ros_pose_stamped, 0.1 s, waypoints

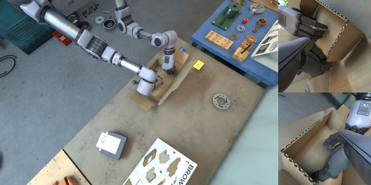R 579 10 16, 2 0 -100, -20 98 -1, 80, tips 16 1 124, 25 98 125, 5 94 124, -15 95 122, -37 91 108. L 609 171 38, 49 29 -82, -20 96 21, 0, tips 14 -40 124, 21 -52 124, 5 -50 123, -12 -42 56, -28 -40 51. Base. Camera 784 -271 802, -28 22 -93, 71 70 -5
right_pose: {position: {x: 0.5789, y: 0.0095, z: 0.0160}, orientation: {x: -0.103, y: 0.995, z: -0.002, w: 0.012}}
right_gripper: {position: 0.0800}
right_thumb: {thumb_x: 0.0158, thumb_y: 0.0006, thumb_z: 0.1243}
right_index: {index_x: 0.0252, index_y: 0.0975, index_z: 0.1248}
right_middle: {middle_x: 0.0050, middle_y: 0.0936, middle_z: 0.1237}
right_ring: {ring_x: -0.0151, ring_y: 0.0949, ring_z: 0.1219}
right_little: {little_x: -0.0373, little_y: 0.0908, little_z: 0.1084}
left_pose: {position: {x: 0.6090, y: 0.1710, z: 0.0380}, orientation: {x: -0.068, y: 0.952, z: 0.131, w: 0.268}}
left_gripper: {position: 0.0000}
left_thumb: {thumb_x: 0.0137, thumb_y: -0.0397, thumb_z: 0.1239}
left_index: {index_x: 0.0209, index_y: -0.0524, index_z: 0.1242}
left_middle: {middle_x: 0.0050, middle_y: -0.0505, middle_z: 0.1234}
left_ring: {ring_x: -0.0117, ring_y: -0.0425, ring_z: 0.0558}
left_little: {little_x: -0.0277, little_y: -0.0398, little_z: 0.0510}
base: {forward: 0.0000, left: 0.0000, turn_left: 0.000}

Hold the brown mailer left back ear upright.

right_pose: {position: {x: 0.5738, y: 0.0071, z: -0.0025}, orientation: {x: -0.095, y: 0.995, z: -0.018, w: 0.013}}
right_gripper: {position: 0.0770}
right_thumb: {thumb_x: 0.0154, thumb_y: 0.0006, thumb_z: 0.1244}
right_index: {index_x: 0.0248, index_y: 0.0932, index_z: 0.1255}
right_middle: {middle_x: 0.0050, middle_y: 0.0932, middle_z: 0.1252}
right_ring: {ring_x: -0.0154, ring_y: 0.0949, ring_z: 0.1219}
right_little: {little_x: -0.0375, little_y: 0.0939, little_z: 0.1076}
left_pose: {position: {x: 0.6049, y: 0.1743, z: 0.0271}, orientation: {x: -0.066, y: 0.956, z: 0.131, w: 0.255}}
left_gripper: {position: 0.0004}
left_thumb: {thumb_x: 0.0201, thumb_y: -0.0778, thumb_z: 0.1028}
left_index: {index_x: 0.0199, index_y: -0.0356, index_z: 0.1160}
left_middle: {middle_x: 0.0050, middle_y: -0.0332, middle_z: 0.1140}
left_ring: {ring_x: -0.0116, ring_y: -0.0421, ring_z: 0.0562}
left_little: {little_x: -0.0274, little_y: -0.0395, little_z: 0.0513}
base: {forward: 0.0002, left: -0.0002, turn_left: 0.000}
